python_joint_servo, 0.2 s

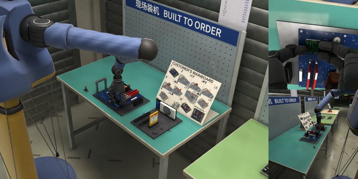R joints 86 62 -123 124 -59 -22 60, 499 -367 23, 1 0 -100, 6 100 0, 27, tips 0 -27 158, 15 22 159, -15 22 159. Torso joints 841. Base. Camera -777 -1670 1309, 62 56 -54, 67 -74 1
arm.servo_j([1.494, 1.076, -2.147, 2.167, -1.030, -0.388, 1.055])
arm.gripper.move(0.027)
arm.move_thumb(0.000, -0.027, 0.158)
arm.move_index(0.015, 0.022, 0.159)
arm.move_middle(-0.015, 0.022, 0.159)
torso.move(0.841)
base.move(0.000, 0.000, 0.000)

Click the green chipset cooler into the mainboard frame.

arm.servo_j([1.480, 1.075, -2.149, 2.152, -1.013, -0.389, 1.036])
arm.gripper.move(0.012)
arm.move_thumb(0.000, -0.010, 0.151)
arm.move_index(0.015, 0.009, 0.154)
arm.move_middle(-0.015, 0.008, 0.153)
